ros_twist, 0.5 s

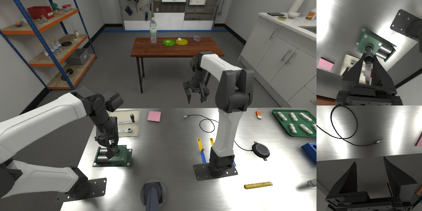R 399 -294 118, 2 1 -100, 0 100 1, 75. L 173 147 135, -1 -3 -100, -16 99 -3, 25. Camera -81 -10 645, 67 -9 -74, -13 -99 0

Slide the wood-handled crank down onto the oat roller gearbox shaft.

right_twist: {linear: {x: 0.000, y: 0.000, z: 0.000}, angular: {x: 0.00, y: 0.00, z: 0.00}}
right_gripper: {position: 0.075}
left_twist: {linear: {x: 0.001, y: -0.003, z: -0.015}, angular: {x: 0.01, y: 0.01, z: -0.02}}
left_gripper: {position: 0.015}
